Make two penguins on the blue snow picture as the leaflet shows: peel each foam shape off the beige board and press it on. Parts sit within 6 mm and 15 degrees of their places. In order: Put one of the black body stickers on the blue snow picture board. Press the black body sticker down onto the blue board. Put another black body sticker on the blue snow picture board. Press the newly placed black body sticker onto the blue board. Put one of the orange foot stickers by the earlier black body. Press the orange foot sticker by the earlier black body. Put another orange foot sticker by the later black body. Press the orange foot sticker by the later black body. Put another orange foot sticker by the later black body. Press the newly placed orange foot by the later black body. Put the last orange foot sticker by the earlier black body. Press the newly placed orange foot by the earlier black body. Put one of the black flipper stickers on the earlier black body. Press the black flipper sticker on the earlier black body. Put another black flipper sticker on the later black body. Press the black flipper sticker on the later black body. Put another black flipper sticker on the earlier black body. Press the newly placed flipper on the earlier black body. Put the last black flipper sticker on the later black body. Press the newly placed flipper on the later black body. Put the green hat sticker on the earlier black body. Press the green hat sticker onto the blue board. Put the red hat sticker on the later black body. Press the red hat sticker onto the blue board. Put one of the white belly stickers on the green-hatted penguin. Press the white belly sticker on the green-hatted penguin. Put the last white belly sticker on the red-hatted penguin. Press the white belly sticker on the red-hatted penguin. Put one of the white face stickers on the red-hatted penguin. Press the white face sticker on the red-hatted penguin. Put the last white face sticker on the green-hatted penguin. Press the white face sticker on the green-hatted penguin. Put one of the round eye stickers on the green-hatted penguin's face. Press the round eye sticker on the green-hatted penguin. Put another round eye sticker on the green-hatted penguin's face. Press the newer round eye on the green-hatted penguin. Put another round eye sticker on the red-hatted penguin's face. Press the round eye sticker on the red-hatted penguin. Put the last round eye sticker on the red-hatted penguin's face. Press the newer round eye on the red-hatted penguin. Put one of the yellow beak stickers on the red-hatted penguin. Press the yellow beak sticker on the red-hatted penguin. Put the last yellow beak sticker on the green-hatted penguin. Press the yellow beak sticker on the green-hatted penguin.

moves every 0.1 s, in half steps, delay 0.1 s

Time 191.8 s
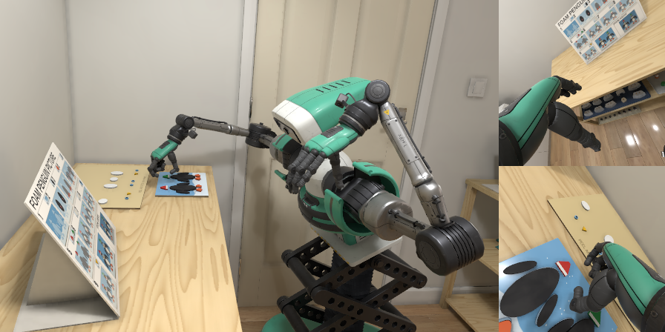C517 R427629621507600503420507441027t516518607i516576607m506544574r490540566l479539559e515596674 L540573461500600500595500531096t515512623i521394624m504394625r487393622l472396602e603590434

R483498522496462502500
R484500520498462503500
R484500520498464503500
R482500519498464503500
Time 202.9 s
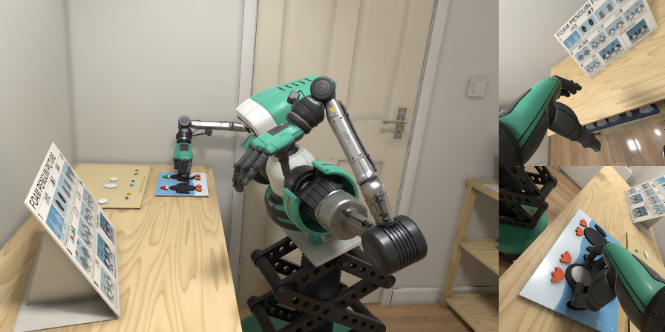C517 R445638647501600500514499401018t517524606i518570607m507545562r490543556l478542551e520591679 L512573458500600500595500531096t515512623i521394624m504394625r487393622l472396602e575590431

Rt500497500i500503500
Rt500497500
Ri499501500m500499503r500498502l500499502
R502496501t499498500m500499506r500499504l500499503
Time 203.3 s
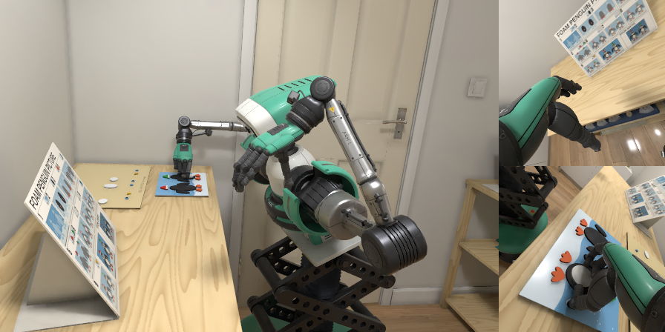C517 R445638647501600500514499401023t517520606i517573607m507544563r490543556l478541551e520591679 L512573458500600500595500531096t515512623i521394624m504394625r487393622l472396602e575590431

R500484500506500502500i499501500m500500507r500497504l501497504
R501474503513500502500m500500506r500499506l501499505
R497482522513500502500i500501501m500500506r500499503
R495494543509500501500r500500502l500500503
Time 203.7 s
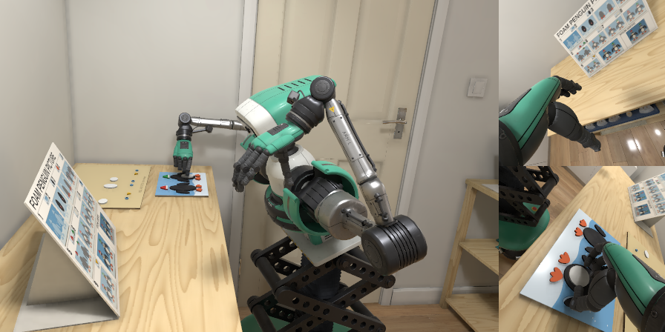C517 R445634648500600505514505401024t516519606i516574607m507544571r490540562l479539556e520590679 L512573458500600500595500531096t515512623i521394624m504394625r487393622l472396602e575590431

R495504535504500501500r500500502
R498508513l500500502
R500510500r500500502
R501510498r500500502
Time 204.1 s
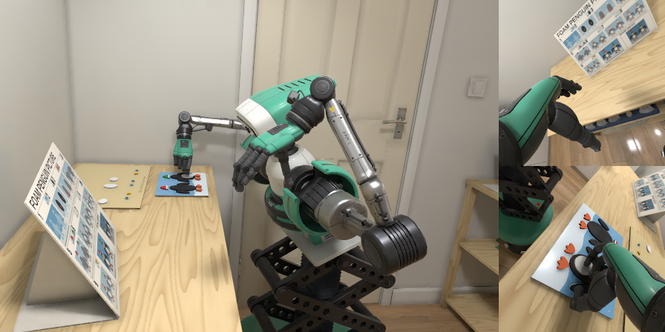C517 R445635654499600508514508401025t516519606i517575608m507544574r490540564l478539559e520590679 L512573459500600500595500531096t515512623i521394624m504394625r487393622l472396602e575590431

R502510501
R502508501
R501508503
hold
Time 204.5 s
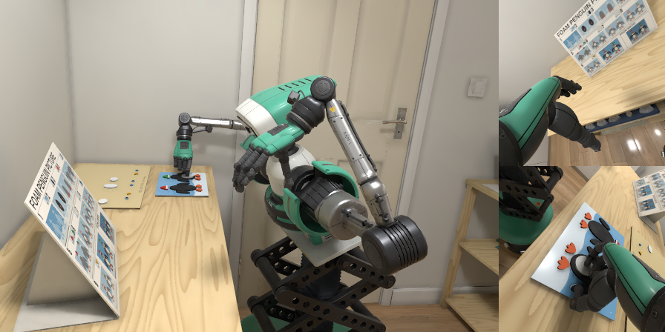C517 R445637653499600508514508401025t516519606i517574606m507544574r490540566l478540559e520590679 L512573458500600500595500531096t515512623i521394624m504394625r487393622l472396602e575590431

hold
R499508502
R499510502
Ri499501502
R501508503503500499500i499501503
Ri499502503
Ri499502503
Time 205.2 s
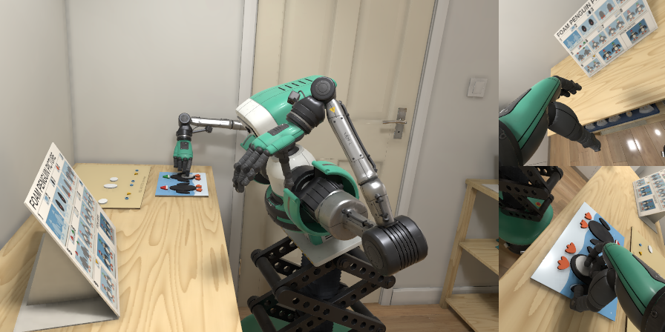C517 R445637653499600508514508401024t516519606i517574606m507544574r490540566l478540559e520590679 L512573458500600500595500531096t515512623i521394624m504394625r487393622l472396602e575590431

R501508503i499502503
R501498503
R497484501t500498501i499504504
R484472492t500498500i499505502
R469466479500500500500i500502499
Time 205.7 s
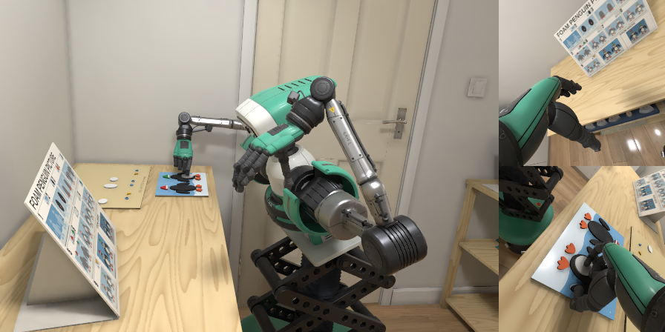C517 R444635654500600508514508401026t516519606i516576609m507544574r490540566l478540559e520590679 L512573458500600500595500531096t515512623i521394624m504394625r487393622l472396602e575590431

R444470462497502501500i500499498
R424476448
R414484441497502501500i500499499
R414488439497502501500
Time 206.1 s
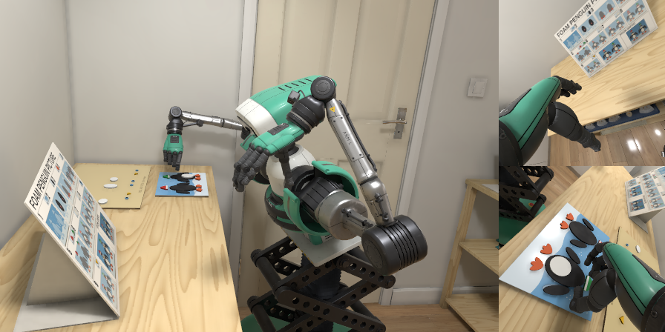C517 R433629646500600507513507401027t516518606i516577608m507544574r490540566l478540559e507592678 L512573458500600500595500531096t515512623i521394624m504394625r487393622l472396602e575590431

R414492439497502501500
R414494439497502501500
R411498439497502501500
R411500439496502502500e412510445
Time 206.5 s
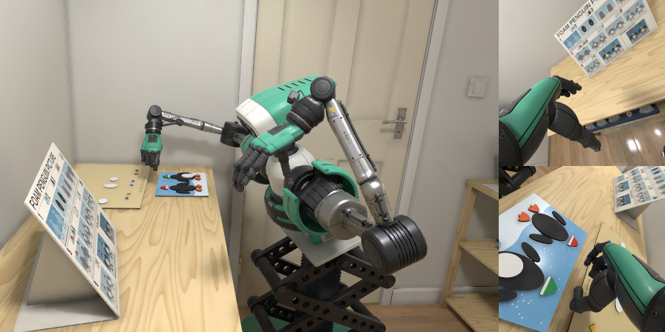C517 R415627633501600505512505401027t516518606i516576608m507544574r490540566l478540559e487597672 L512573458500600500595500531096t515512623i521394624m504394625r487393622l472396602e575590431

R411502439496502502500
R412504440
R412512440499502502500
R416514443498504503500
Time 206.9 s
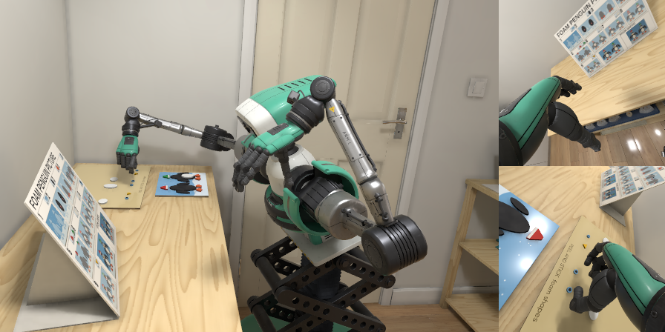C517 R394628618501600502511502401027t516518606i516576608m507544574r490540566l478540559e464599653 L512573458500600500595500531096t515512623i521394624m504394625r487393622l472396602e575590431

R431520453
R452522467499502502500
R474514485
hold
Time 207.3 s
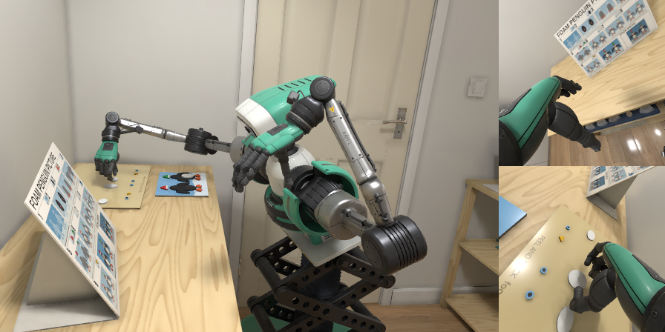C517 R382632609502600500509500400027t516518606i516576608m507544574r490540566l478540559e456599641 L512573458500600500595500531096t515512623i521394624m504394625r487393622l472396602e575590431

hold
hold
R502514501499500502500
R503526502498500503500
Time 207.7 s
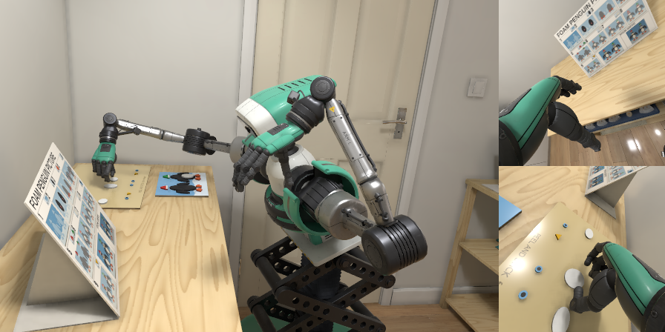C517 R380632609501600500509500400027t516518606i516576608m507544574r490540566l478540559e455599640 L512573458500600500595500531096t515512623i521394624m504394625r487393622l472396602e575590431

R502528504
R502522501
R500514500
R500510500e499498502
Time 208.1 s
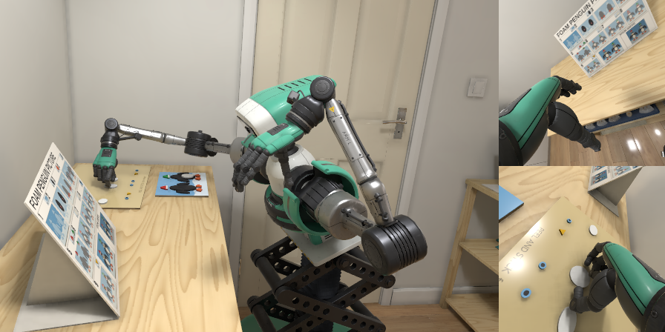C517 R381638609499600499509499400027t516518606i516576608m507544574r490540566l478540559e456602642 L512573459500600500595500531096t515512623i521394624m504394625r487393622l472396602e575590431

Re499494502
hold
hold
R500500500
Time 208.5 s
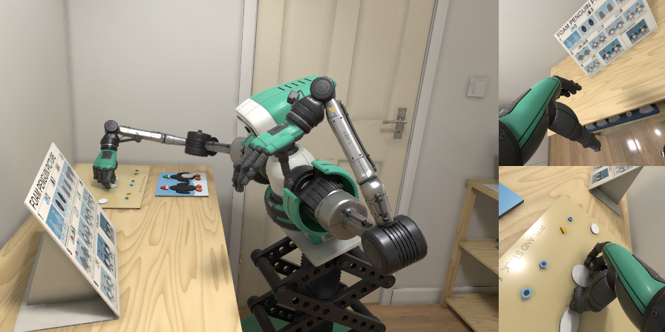C517 R381639609499600499509499400027t516518606i516576608m507544574r490540566l478540559e456601643 L512573458500600500595500531096t515512623i521394624m504394625r487393622l472396602e575590431

Rt501505500i501494500
Rt501511500i501489500
Rt500502500i500498500
Rt499501499i500499498m500500497r500500497l501500498
Rt500501499
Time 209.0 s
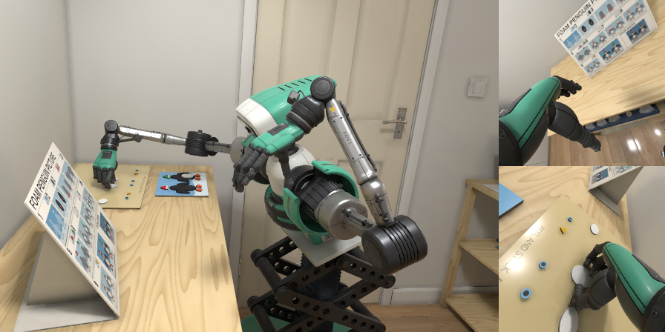C517 R381639609499600499509499400021t517522607i516572608m507544574r490540566l478540559e456601643 L512573458500600500595500531096t515512623i521394624m504394625r487393622l472396602e575590431

Rt500502499i500497499m500500497r500500497l501500497
R500498500t500503500i500496500m500500497r500500497
R500496500m500500497r500500497l500500498
R502494501m500500497l500500498
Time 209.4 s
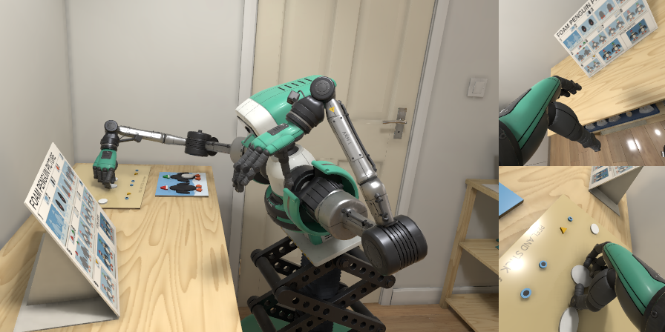C517 R381639609499600499509499400020t516522606i517572607m507544569r490540562l479540556e456601642 L512573458500600500595500531096t515512623i521394624m504394625r487393622l472396602e575590431

R502494501t501505499i501495499m500500497r500501497l500500498
R500490500m500500497l500501498
R500486500m500500497r500501498l500501498
R507480500t500505498r500501498l500501498
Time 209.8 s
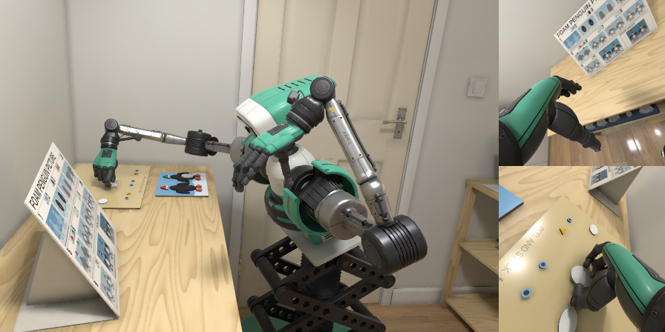C517 R381637609499600499509499400019t517523607i517571608m507544566r490541559l479540553e456601643 L512573458500600500595500531096t515512623i521394624m504394625r487393622l472396602e575590431

R523472501500498500500m500501498l500501498
R547468505i500495499
R572470508r499501499
R590474510498498499500
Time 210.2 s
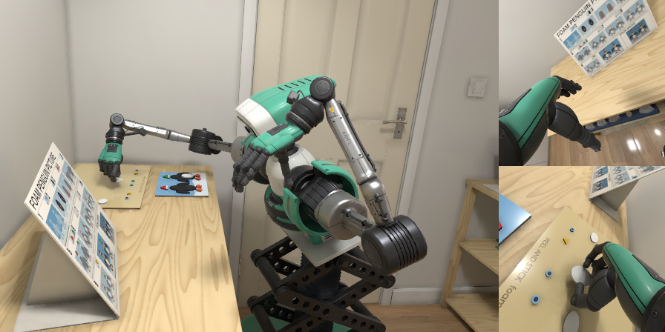C517 R387632610499600500509500400018t517524606i517570608m507545563r490542557l478541551e460600648 L512573458500600500595500531096t515512623i521394624m504394625r487393622l472396602e575590431

R597480510
R597486510499498497500t501505499i501495498r500501499
R597490510499498497500
R597492510499498497500
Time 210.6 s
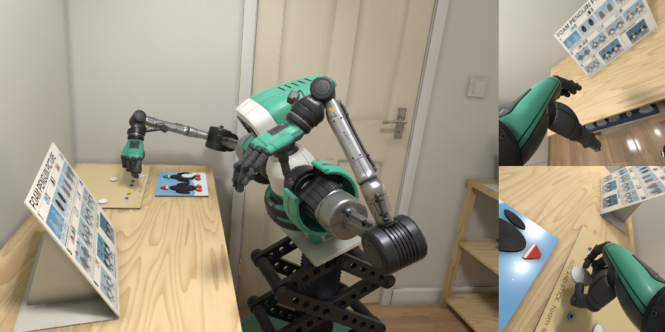C517 R407628612499600500511500401018t517524606i517569608m507545563r490543556l478542551e475600664 L512573458500600500595500531096t515512623i521394624m504394625r487393622l472396602e575590431

R598492509498498499500
R598496509498496499500
R597500510
R597504510499498497500e586480527
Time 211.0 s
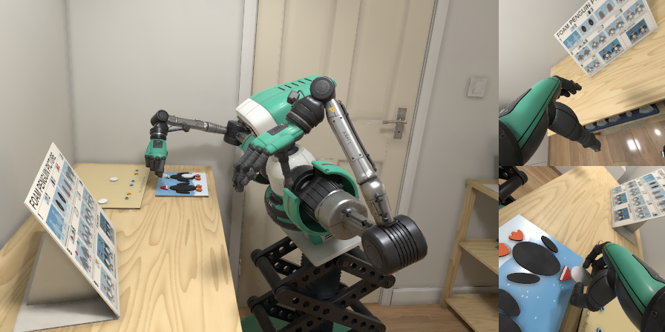C517 R428627614498600500513500401017t517525606i517569607m507545563r490543556l478542551e493595674 L512573458500600500595500531096t515512623i521394624m504394625r487393622l472396602e575590431

R597508510499498497500
R585512507
R564520505
R538520504
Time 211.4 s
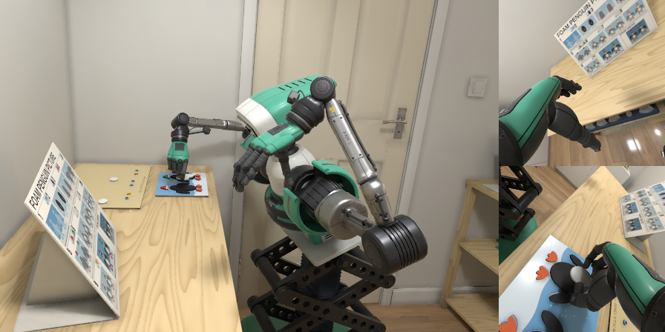C517 R447629616498600500514500401017t518525606i517569607m507545563r490543556l478542551e511591679 L512573458500600500595500531096t515512623i521394624m504394625r487393622l472396602e575590431

hold
R503502502498498499500
hold
hold
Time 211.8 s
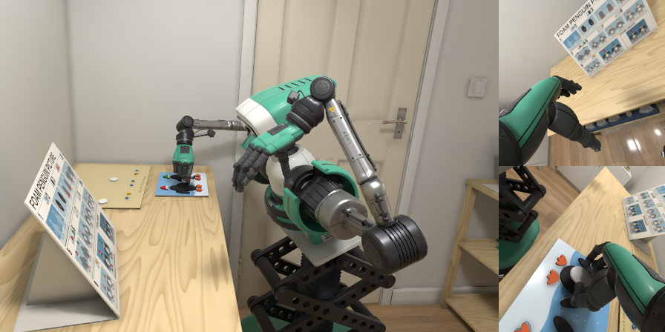C517 R450631617499600499515499401017t518525606i517569607m507545563r490543556l478542551e517590679 L512573458500600500595500531096t515512623i521394624m504394625r487393622l472396602e575590431

R499510497499502497500
R499522494
R501526496
R501522498
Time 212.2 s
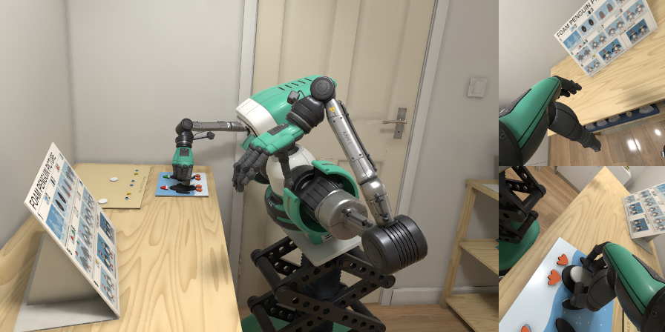C517 R450635616501600499514499401017t518525606i517569607m507545563r490543556l478542551e516590679 L512573458500600500595500531096t515512623i521394624m504394625r487393622l472396602e575590431

R500516500
R500510500t499505499
R500504500
Rt499504499i500497499
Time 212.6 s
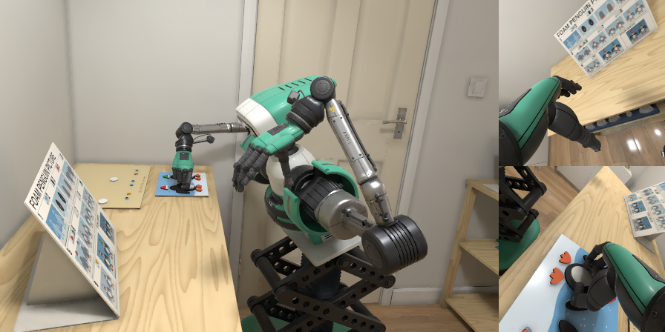C517 R450637616500600499514499401017t517525606i517569607m507545563r490543556l478542551e516590679 L512573458500600500595500531096t515512623i521394624m504394625r487393622l472396602e575590431

Rt500501500i500499500
Rt500499500i500501500
Rt500498500i500502500
Rt500497500i500503500
Rt500497500i500503500
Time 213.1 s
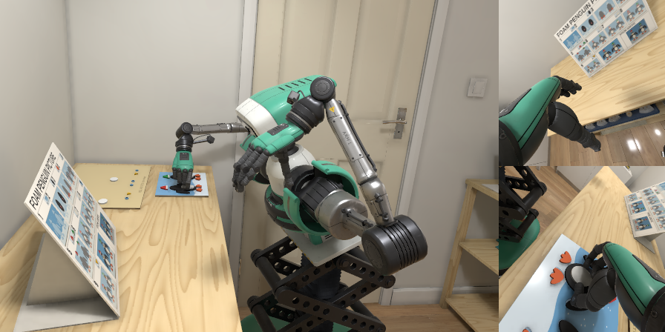C517 R450638616500600499514499401019t517523606i517571607m507545563r490543556l478542551e516590679 L512573458500600500595500531096t515512623i521394624m504394625r487393622l472396602e575590431

Rt500496500i500503500
Rm500499504r500499502l500499502
Ri499502500m500500506r500498506l500499503
Rm500500506r500499505l501497504
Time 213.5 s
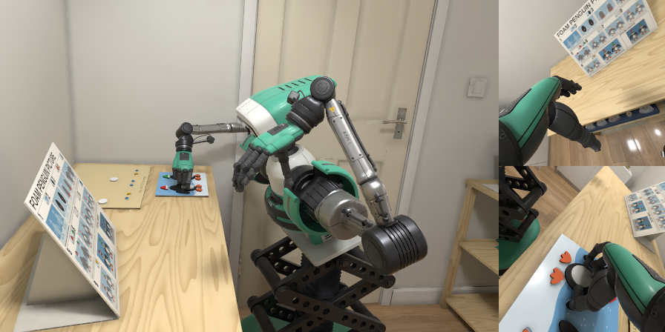C517 R450638616500600499514499401024t517520606i517574607m507544565r490542557l478541552e516590679 L512573458500600500595500531096t515512623i521394624m504394625r487393622l472396602e575590431

R500498500503500499500m500500506r500499503l501499505
R500486500507500500500t499500500m500499505r500500502
R501476503512500501500r500500502l500500503
R499480523513500502500r500500502
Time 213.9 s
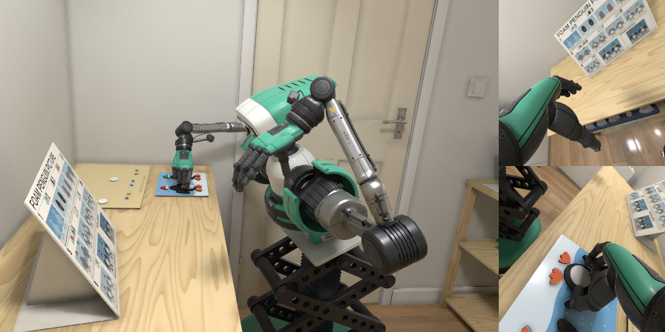C517 R450635616500600504514504401024t516520606i516574607m507544573r490541563l479539558e515589679 L512573458500600500595500531096t515512623i521394624m504394625r487393622l472396602e575590431

R495492543511500502500r500500502l500500502
R495502535m500500501r500500502
R498510513
R499512502r500499501
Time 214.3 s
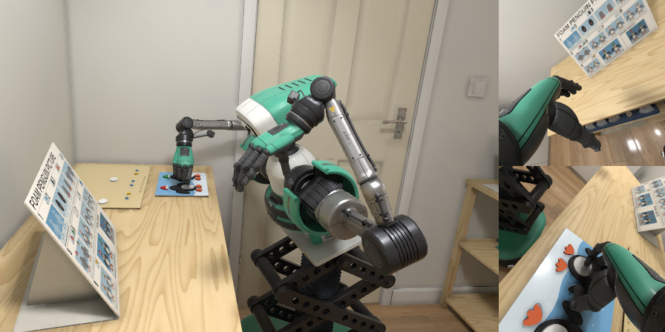C517 R449635623499600508514508401024t516520606i516574607m507543574r490541565l478539560e517589679 L512573459500600500595500531096t515512623i521394624m504394625r487393622l472396602e575590431

R500510500r500499501
R500508500
R500508500
Ri500500501
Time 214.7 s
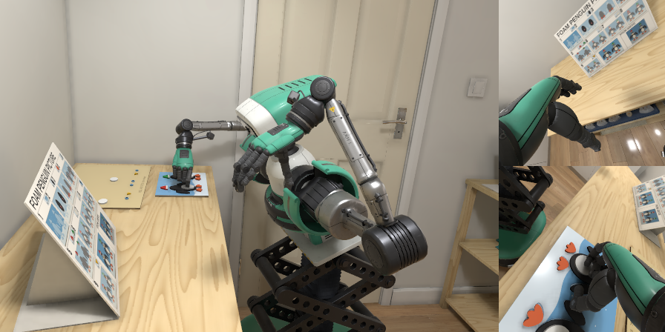C517 R449637622499600508514508401024t516520606i517574606m507543574r490540566l478539560e517589679 L512573458500600500595500531096t515512623i521394624m504394625r487393622l472396602e575590431

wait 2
R502508501i499502502
R502510501
Ri499503503
R501510503
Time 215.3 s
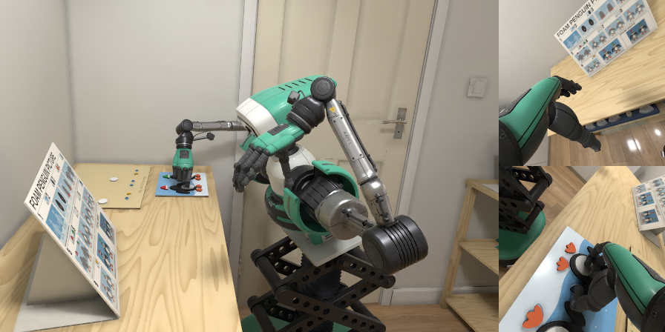C517 R449637622499600508514508401024t516520606i517573606m507543574r490540566l478539560e517589679 L512573458500600500595500531096t515512623i521394624m504394625r487393622l472396602e575590431

Ri499503504
Ri499504504
R501508503
R501498503i499504504
R498486499t500498500i499507504
R486474488
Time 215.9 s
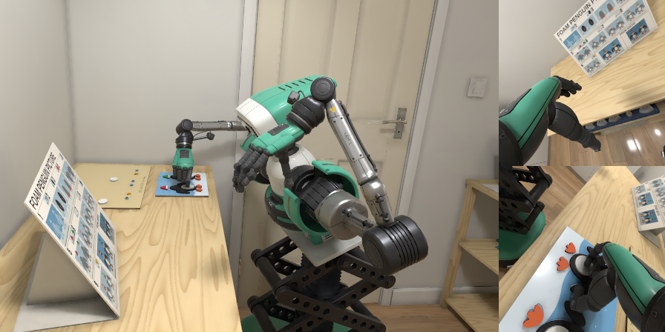C517 R449636622499600508514508401024t516520606i516574608m507543574r490540566l478539560e517589679 L512573458500600500595500531096t515512623i521394624m504394625r487393622l472396602e575590431

R468466476i500503500
R443470456500500500500i500498498
R424476441498500499500i500497498
R415484433496500499500
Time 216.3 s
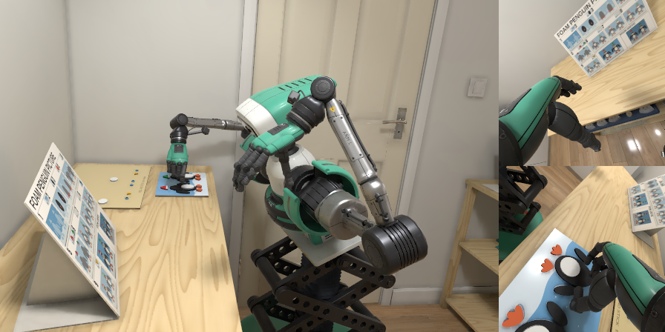C517 R443630617499600508514508401028t516518606i516579609m507543574r490540566l478539560e507591678 L512573458500600500595500531096t515512623i521394624m504394625r487393622l472396602e575590431

R414488434i500499499
R414492434497500501500
R414494431496500502500e403522444
R412498430496500502500e410518436
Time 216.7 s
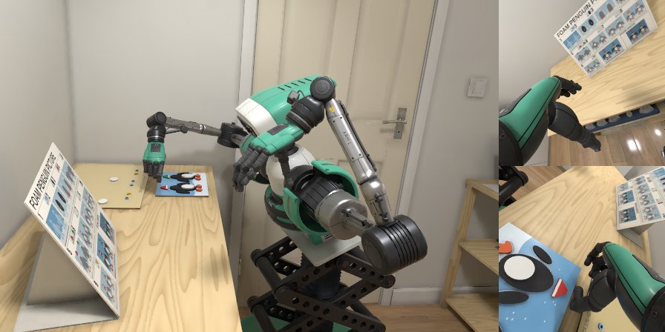C517 R422627601501600505514505401027t516518606i516576608m507543574r490540566l478539560e479599667 L512573458500600500595500531096t515512623i521394624m504394625r487393622l472396602e575590431

R411498432e416516428
R414502431497500501500e423512421
R415506433496500502500e431506417
R414510434496500502500e437502411
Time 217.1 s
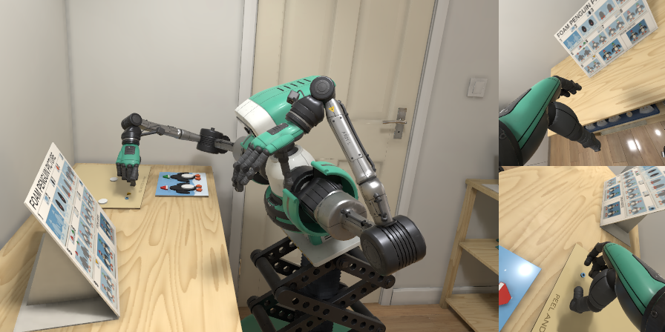C517 R404627586502600502514502401027t516518606i516576608m507543574r490540566l478539560e461602650 L512573458500600500595500531096t515512623i521394624m504394625r487393622l472396602e575590431

R416516435496500502500e444498408
R431522448
R453524463
R475514483
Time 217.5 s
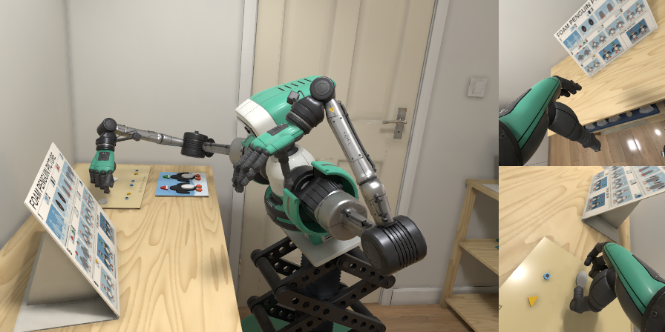C517 R388631574502600500514500401027t516518606i516576608m507543574r490540566l478539560e452602633 L512573458500600500595500531096t515512623i521394624m504394625r487393622l472396602e575590431

hold
hold
hold
R500514500497502501500
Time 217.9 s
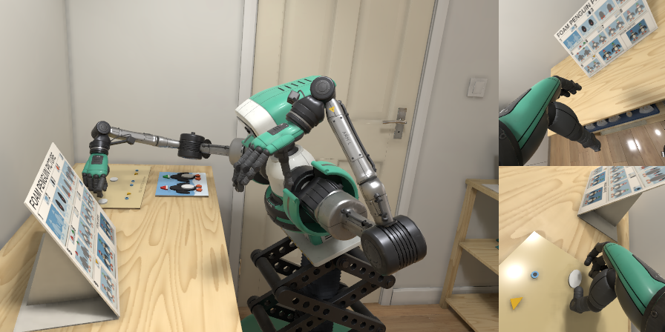C517 R386632573501600500514500401027t516518606i516576608m507543574r490540566l478539560e451602632 L512573458500600500595500531096t515512623i521394624m504394625r487393622l472396602e575590431

R500526500496502502500
R499528502
R500522500
R501516498
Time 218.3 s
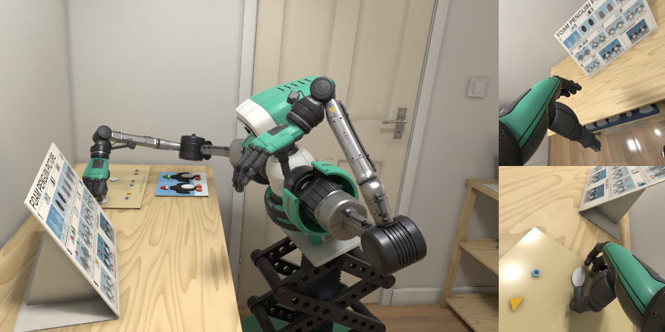C517 R386637573500600499513499401027t516518606i516576608m507543574r490540566l478539560e452604633 L512573458500600500595500531096t515512623i521394624m504394625r487393622l472396602e575590431

R500510500
hold
hold
Rt500502500i500497500
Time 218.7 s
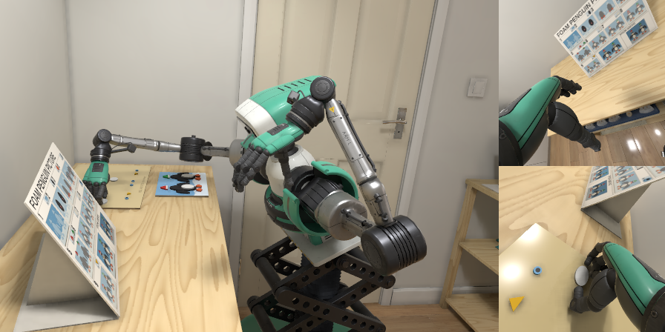C517 R386639572500600499513499401027t516518606i516576608m507543574r490540566l478539560e452605633 L512573458500600500595500531096t515512623i521394624m504394625r487393622l472396602e575590431

Rt501508500i501492500
Rt501505500i500499500
Rt500502499i500498499m500500498r500500499l501500498
Rt500501499i500498498m500500497r500500497
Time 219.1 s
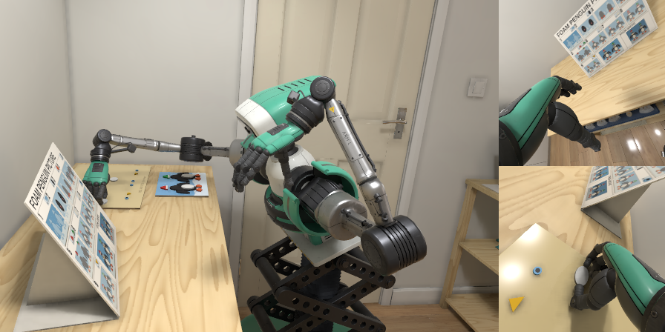C517 R386639572500600499513499401021t517522607i516573608m507543574r490540566l478539560e452605633 L512573458500600500595500531096t515512623i521394624m504394625r487393622l472396602e575590431

Rt500502499m500500497l501500497
Rt500503500i500496500m500500497r500500497
Rm500500497r500500497l500500498
R500496500m500500497r500500497l500500498
